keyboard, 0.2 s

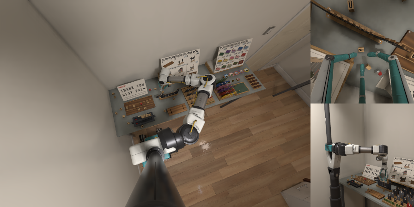R 74 1065 590, -3 100 2, -97 -2 -23, 40, tips 0 -26 200, 23 13 200, -23 13 200. Base. Camera 1143, 0 93 36, 100 0 0

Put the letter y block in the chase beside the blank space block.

> d3 f15 s1 k1 q3 l1
